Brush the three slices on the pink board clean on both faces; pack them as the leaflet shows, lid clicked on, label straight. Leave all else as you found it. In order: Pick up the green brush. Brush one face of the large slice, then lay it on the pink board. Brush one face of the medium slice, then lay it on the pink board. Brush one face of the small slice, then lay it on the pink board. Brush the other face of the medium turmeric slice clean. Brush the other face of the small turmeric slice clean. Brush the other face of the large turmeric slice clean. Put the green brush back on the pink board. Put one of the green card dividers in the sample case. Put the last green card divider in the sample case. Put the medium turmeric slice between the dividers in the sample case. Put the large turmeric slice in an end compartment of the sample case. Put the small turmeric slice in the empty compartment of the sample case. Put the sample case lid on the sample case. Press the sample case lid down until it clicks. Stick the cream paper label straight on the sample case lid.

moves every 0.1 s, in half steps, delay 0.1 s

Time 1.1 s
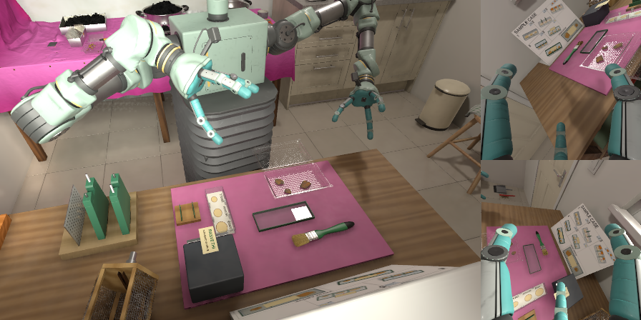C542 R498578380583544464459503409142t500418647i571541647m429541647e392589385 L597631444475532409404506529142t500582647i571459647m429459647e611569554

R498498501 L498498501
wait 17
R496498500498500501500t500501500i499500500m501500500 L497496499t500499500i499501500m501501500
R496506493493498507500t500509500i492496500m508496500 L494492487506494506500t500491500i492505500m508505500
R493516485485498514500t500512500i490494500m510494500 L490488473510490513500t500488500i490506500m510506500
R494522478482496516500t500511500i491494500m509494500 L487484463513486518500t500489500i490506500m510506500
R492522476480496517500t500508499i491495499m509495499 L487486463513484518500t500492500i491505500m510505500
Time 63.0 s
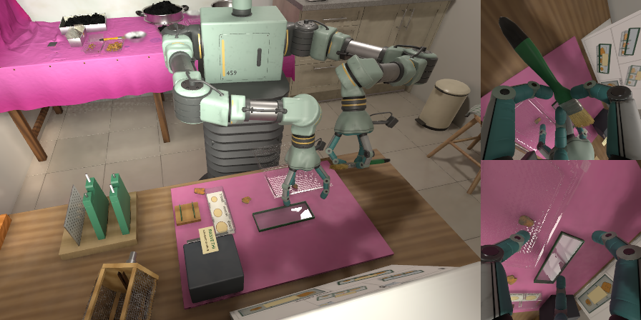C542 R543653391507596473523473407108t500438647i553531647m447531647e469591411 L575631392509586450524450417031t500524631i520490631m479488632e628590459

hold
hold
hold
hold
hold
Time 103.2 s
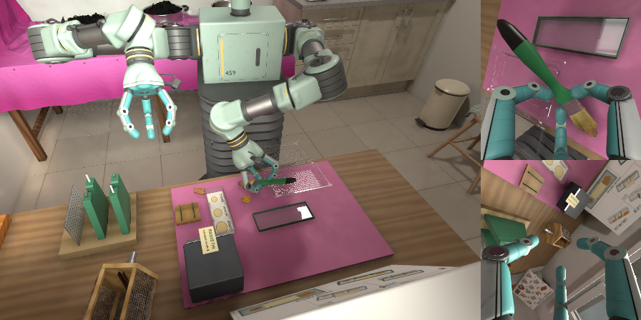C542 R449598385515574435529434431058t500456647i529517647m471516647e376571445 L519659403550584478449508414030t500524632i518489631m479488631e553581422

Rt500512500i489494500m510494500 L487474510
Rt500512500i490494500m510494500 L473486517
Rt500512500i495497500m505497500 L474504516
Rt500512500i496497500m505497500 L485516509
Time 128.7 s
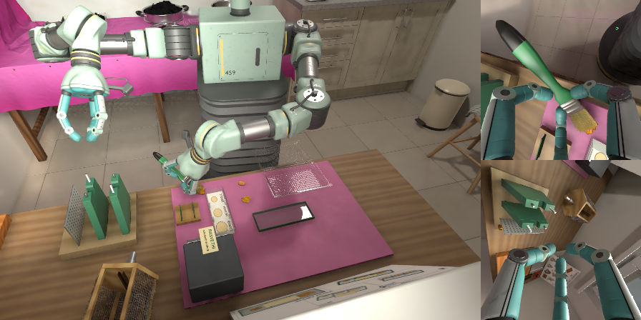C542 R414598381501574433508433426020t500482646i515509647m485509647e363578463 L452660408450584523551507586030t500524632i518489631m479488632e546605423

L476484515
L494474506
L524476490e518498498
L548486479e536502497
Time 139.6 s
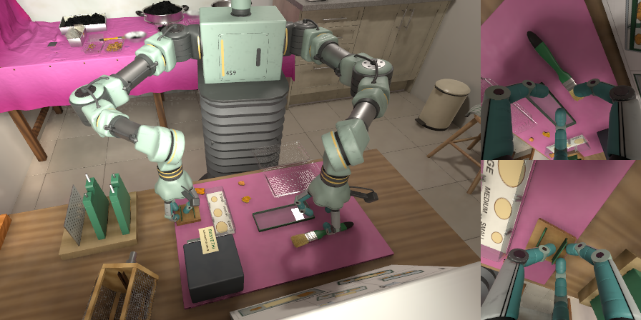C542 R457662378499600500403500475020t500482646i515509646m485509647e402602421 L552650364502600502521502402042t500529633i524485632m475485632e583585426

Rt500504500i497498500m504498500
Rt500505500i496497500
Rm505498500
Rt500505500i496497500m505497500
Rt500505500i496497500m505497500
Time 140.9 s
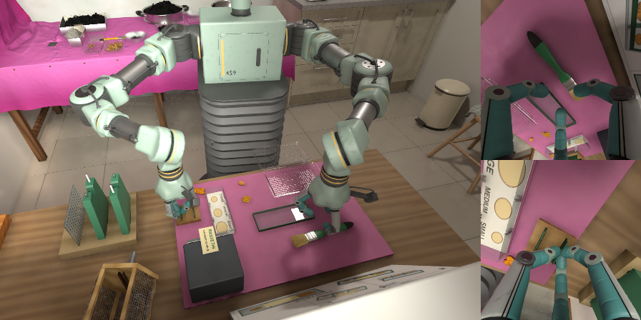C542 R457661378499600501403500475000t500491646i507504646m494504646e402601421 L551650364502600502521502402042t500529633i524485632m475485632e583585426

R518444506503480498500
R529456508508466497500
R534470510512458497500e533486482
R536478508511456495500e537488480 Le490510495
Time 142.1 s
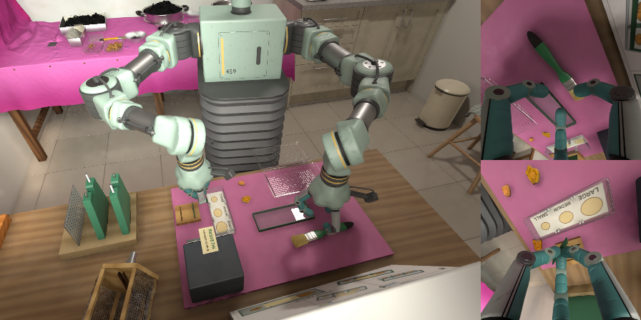C542 R474649383503598519443517419000t500491646i507504646m494504646e416591414 L552650364502600502521502402042t500529633i524485632m475485632e583585426

R537496510509456488500
R537498510510456486500
R535502511510456486500
R534506510509460488500
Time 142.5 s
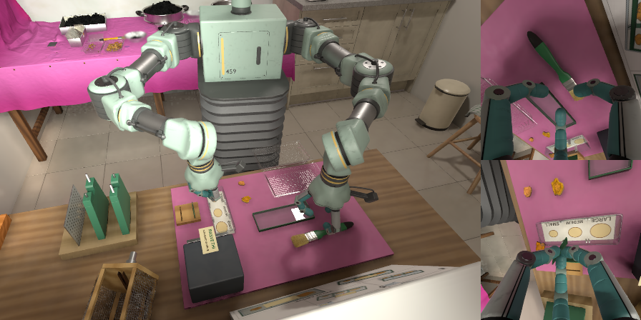C542 R480649384504596526469526409000t500490646i507504646m494504646e422591412 L552650365502600502521502402042t500529633i524485632m475485632e583585426

R526516508505470490500
R516524507505480492500
R506520506
R502510503
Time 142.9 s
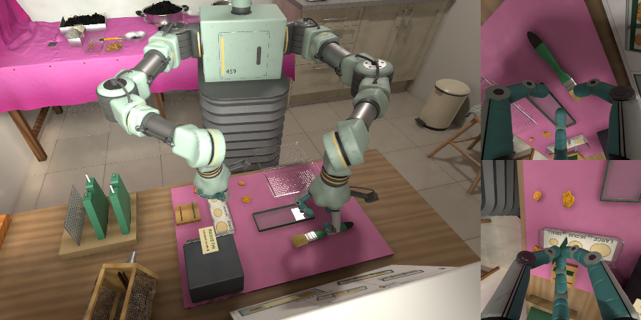C542 R484653385505595531484531406000t500490646i507504646m494504646e425593411 L552650364502600502521502402042t500529633i524485632m475485632e583585426

Ri494492495m506493495
hold
hold
hold
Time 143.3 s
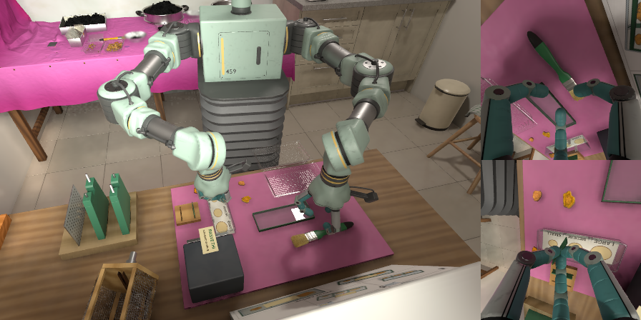C542 R484653385505595530484531406000t500490646i507504646m494504646e425593411 L552650364502600502521502402042t500529633i524485632m475485632e583585426

hold
hold
R498498504
hold
hold
Rt500510495i495492496m505492496
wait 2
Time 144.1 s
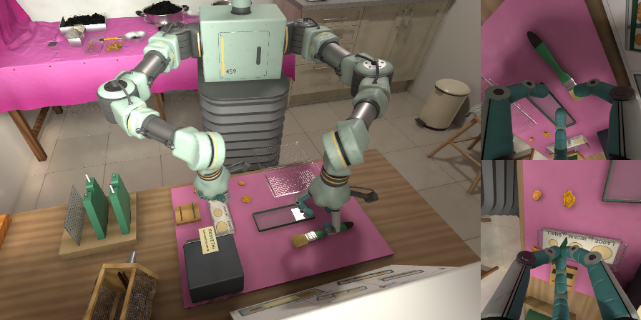C542 R483653385505595530484531406000t500490646i507504646m494504646e425593411 L552650364502600502521502402042t500529633i524485632m475485632e583585426

R498506501503500501500
R496514500504500500500
R496522500
R497520502
R499514503
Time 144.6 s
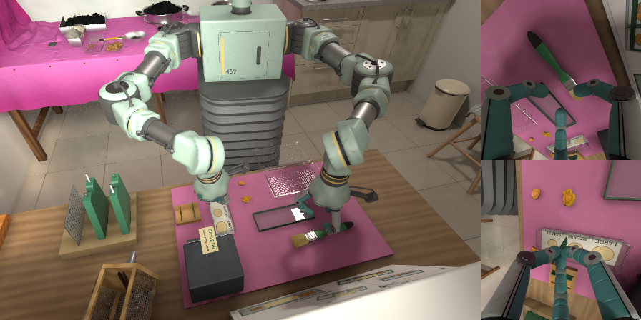C542 R483656385505594532484533407000t500490647i507504646m494504646e426595411 L552650364502600502521502402042t500529633i524485632m475485632e583585426

R499504503500498500500
R501500502500484500500
R504498502500468500500
R506496501500456500500
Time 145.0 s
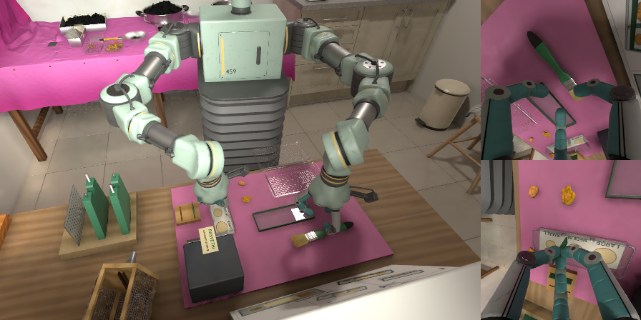C542 R483658385503594533488533406000t500490647i507504646m494504646e427594411 L552650365502600502521502402042t500529633i524485632m475485632e583585426

R507496503500454500500
R504496502498462501500
R504498502498472501500
R502498503500478500500
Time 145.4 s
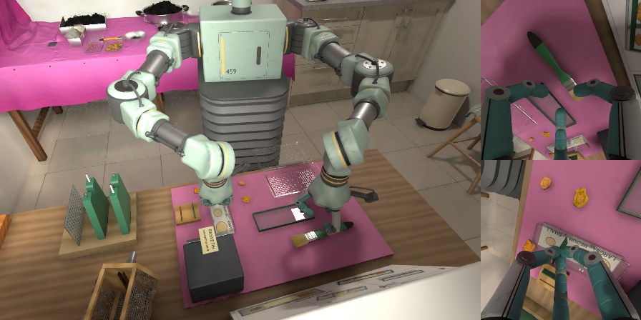C542 R484658385495595532512533406000t500490647i507504646m494504646e432591410 L552650364502600502521502402042t500529633i524485632m475485632e583585426

R504498507501480502500
R502496503500484500500e548404498 Le492504495
R501496502t500511494i496492496m505492496e545400500
hold
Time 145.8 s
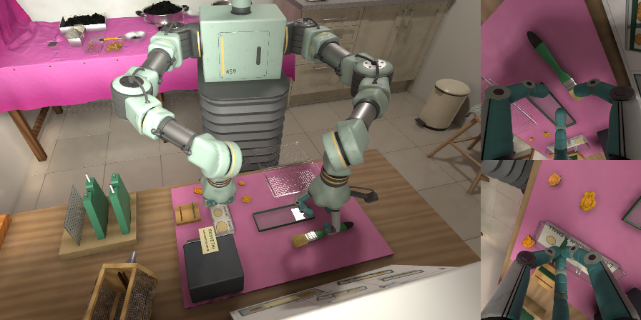C542 R484658386490594532524534409000t500490647i507503646m494504646e437580409 L552650364502600502521502402042t500529633i524485632m475485632e583585426

hold
hold
hold
hold
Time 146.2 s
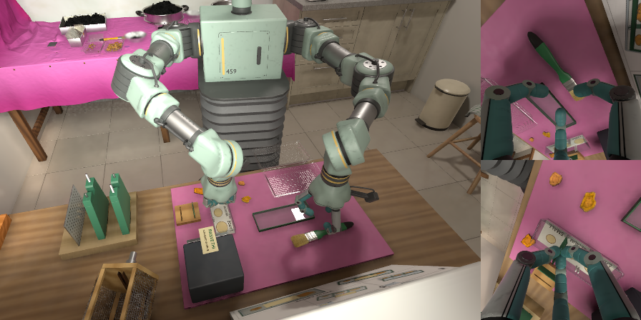C542 R484658385491595531523533408000t500490646i507503646m494504646e438577410 L552650365502600502521502402042t500529633i524485632m475485632e583585426

hold
hold
R500500504500498500500
R500504504
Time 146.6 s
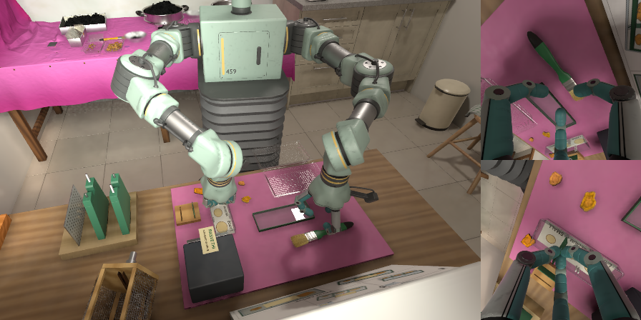C542 R484658385491595531523533408000t500490646i507503646m494504646e438577410 L552650365502600502521502402042t500529633i524485632m475485632e583585426

R499506503
R498504501
R499500498498500501500e503518498
R500498500494500499500
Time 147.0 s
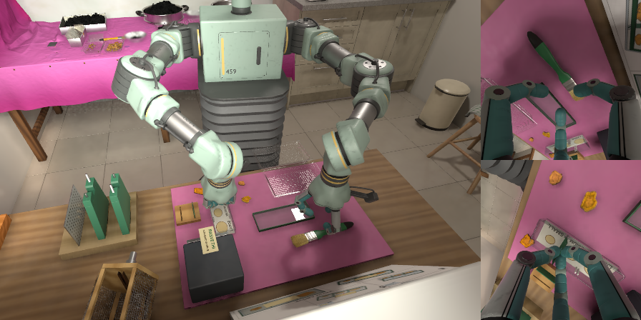C542 R484659385491594531524533409000t500490646i507503646m494504646e438578409 L552650364502600502521502402042t500529633i524485632m475485632e583585426

R499498503492500498500
R497500507481500495500
R496500509470500493500
R497502511463500490500
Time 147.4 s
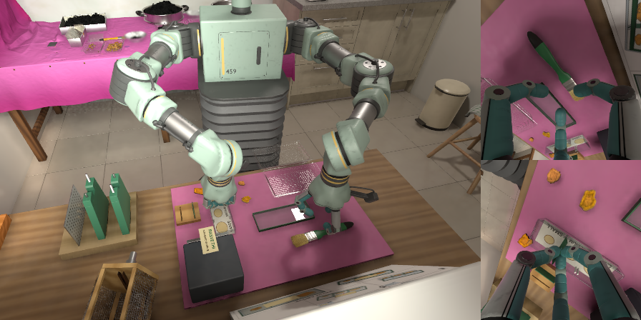C542 R484659385492597525524526407000t500490646i507503646m494503646e433578410 L552650364502600502521502402042t500529633i524485632m475485632e583585426

R497504511462500488500
R497508511470500490500
R500508507480500494500
hold
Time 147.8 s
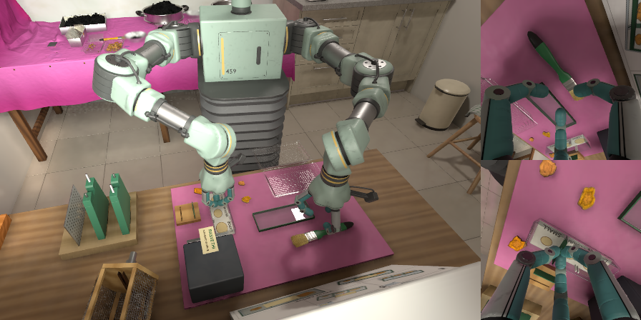C542 R483660386498600504526504403000t500490646i507503646m494503646e424577412 L552650365502600502521502402042t500529633i524485632m475485632e583585426

hold
R499498503
hold
hold
Rt500506497i498496498m502496498
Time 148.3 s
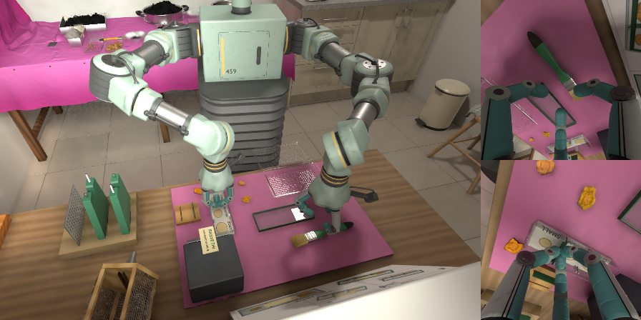C542 R483661386499600502525502403000t500490646i507503646m494503646e424578412 L552650365502600502521502402042t500529633i524485632m475485632e583585426

Rt500499500i499500500m500499500
Rt500498500i501501500m499501500
Rt500497500i503501500m497501500
Rt500497500i504502500m496502500
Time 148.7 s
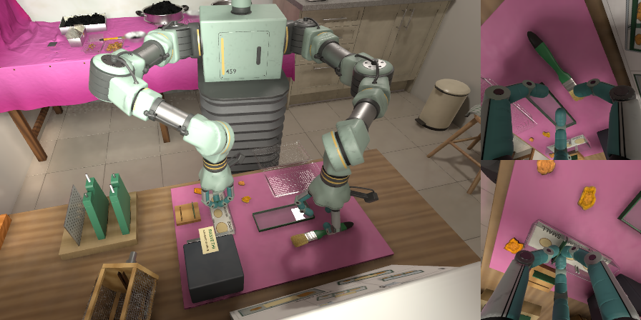C542 R483661386499600502525502403004t500488647i508504646m493504646e424578412 L552650364502600502521502402042t500529633i524485632m475485632e583585426

Rt500496500i505503500m494503500
Rt500498499
Rm495503500
Ri503502501m495503501
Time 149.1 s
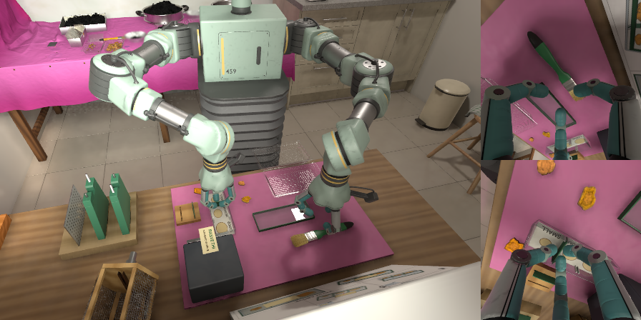C542 R484661386499600502525502403011t500485646i511507646m489506645e424577412 L552650365502600502521502402042t500529633i524485632m475485632e583585426

Ri504502501
R499496503t500500501m495503502
R499492503i504502502 L499498503
R499484503i504502502m495502502
R501474502i504501502m495502502
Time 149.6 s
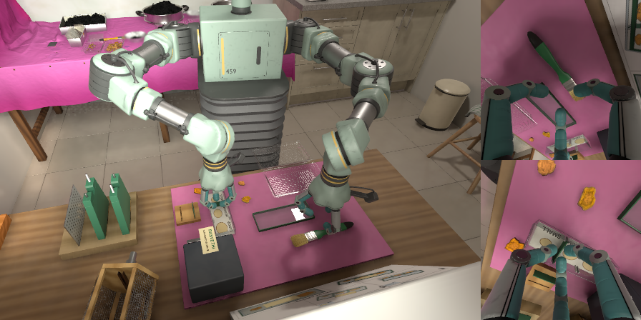C542 R483660386499600502525502403015t500485647i513508646m487508646e423577412 L552650364502600502521502402042t500529633i524485632m475485632e583585426

R501464502i501500501m497501502
R501456502i499499500m501499500
R499452503i498499499m503498499
R499450503
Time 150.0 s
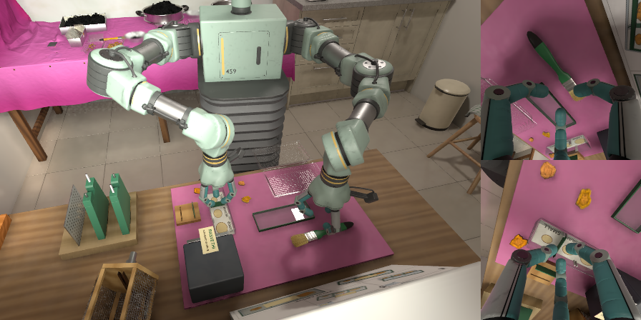C542 R484655386499600502526502403018t500485647i515508648m484509648e423573413 L552650364502600502521502402042t500529633i524485632m475485632e583585426

R499458503
hold
hold
hold
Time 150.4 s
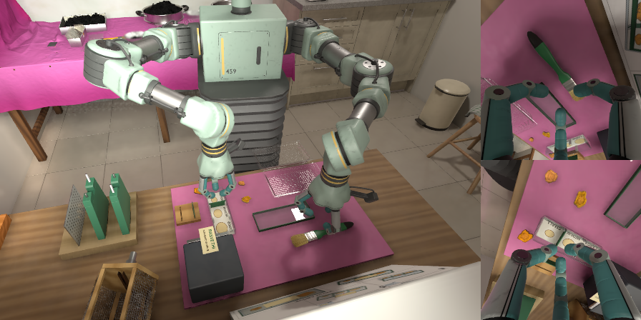C542 R484649386499600502526502403015t500485647i514508647m486508647e423570414 L552650364502600502521502402042t500529633i524485632m475485632e583585426

R497496502500510500500t500497500i502501500m498501500
R491494501500522500500
R486492499498534501500
R482492497497542499500
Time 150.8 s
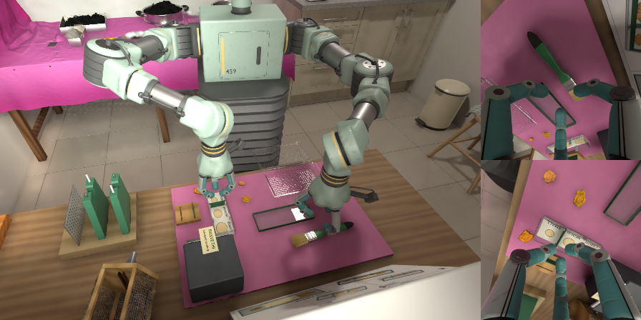C542 R483648386499600502518502402019t500482647i515508647m485509647e422570414 L552650364502600502521502402042t500529633i524485632m475485632e583585426

R482492497497546499500
R482492497498548501500
R482492497500548500500
R482490497500548500500
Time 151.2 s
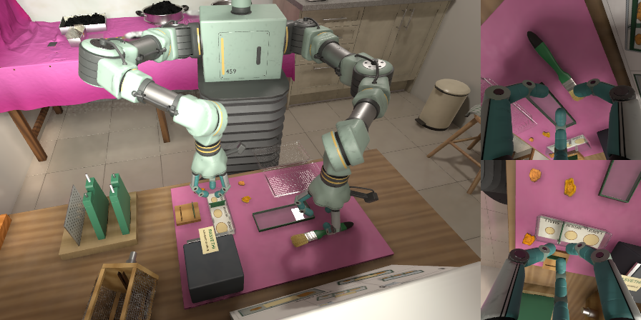C542 R479647385499600501491501400020t500482647i516509647m485509647e419570415 L552650364502600502521502402042t500529633i524485632m475485632e583585426

R482490497500548500500
R482492497498546501500
R482492497498546501500
R482492497498546501500
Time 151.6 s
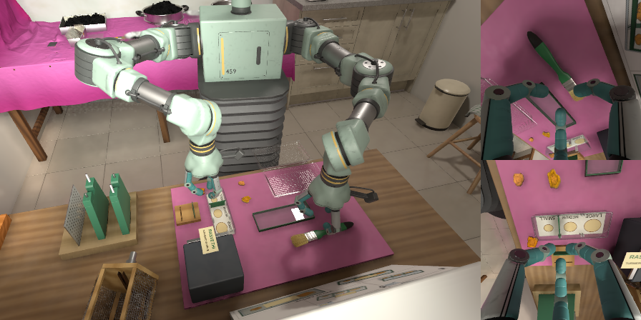C542 R476646384500600501463501407020t500482647i516509647m485509647e416570416 L552650364502600502521502402042t500529633i524485632m475485632e583585426

R482492497498548501500
R482492497498548501500
R482494497499548498500
R483494499499546498500
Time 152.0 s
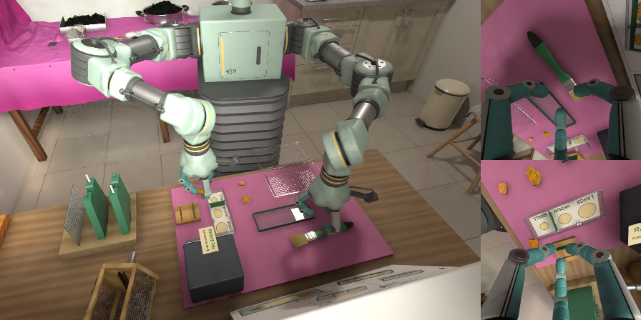C542 R473645383499600500438500422020t500482647i516509647m485509647e413570417 L552650364502600502521502402042t500529633i524485632m475485632e583585426

R483494499500546500500
R482494497498546501500
R482494497500548500500
R482496497500548500500
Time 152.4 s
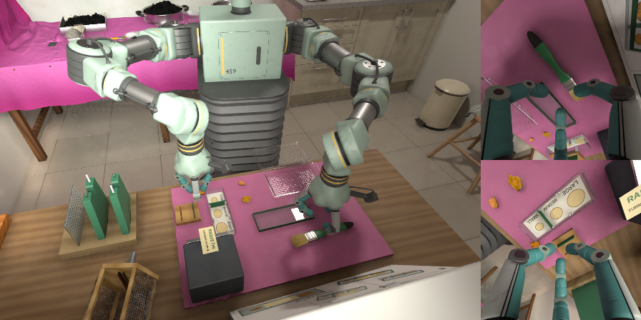C542 R470645382500600500418500442020t500482647i516509647m485509647e410571418 L552650364502600502521502402042t500529633i524485632m475485632e583585426

R482498497500548500500
R482500497498546501500
R485510498498538501500
R491518501500526500500
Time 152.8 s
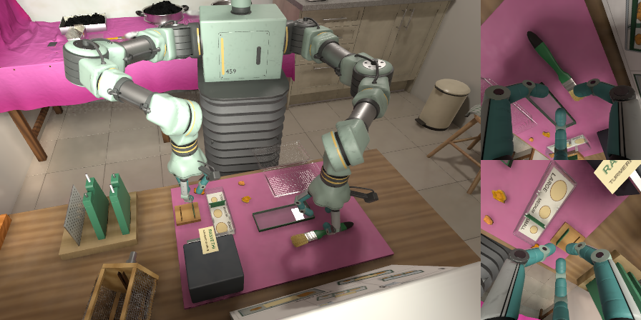C542 R467645381500600500405500468020t500482647i516509647m485509647e408572419 L552650364502600502521502402042t500529633i524485632m475485632e583585426

R497516502500514500500
hold
R501500502
hold
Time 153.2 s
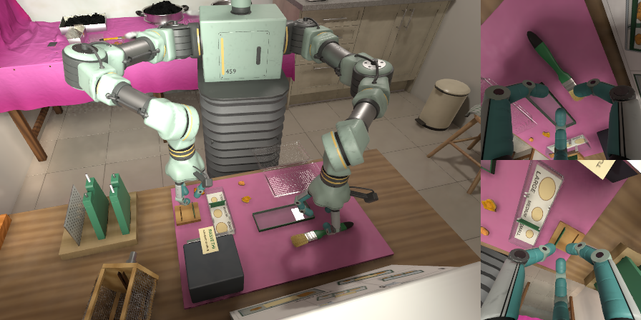C542 R466648381500600500403500477020t500482647i516509647m485509647e408574418 L552650364502600502521502402042t500529633i524485632m475485632e583585426

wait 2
R501520502499498498500
R501542502499496498500
R501560502
R501560502
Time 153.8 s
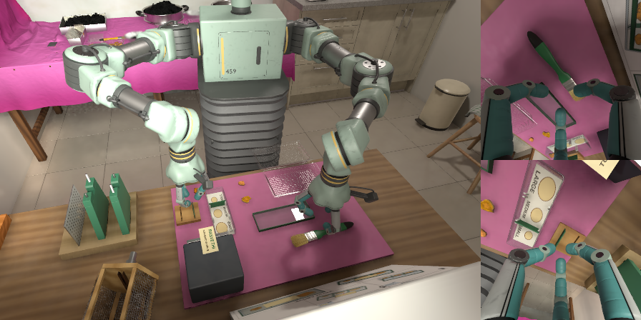C542 R466652381500600500403500475020t500482647i516509647m485509647e408578418 L552650365502600502521502402042t500529633i524485632m475485632e583585426

R501548502500498500500
R499536503
R499518503
hold
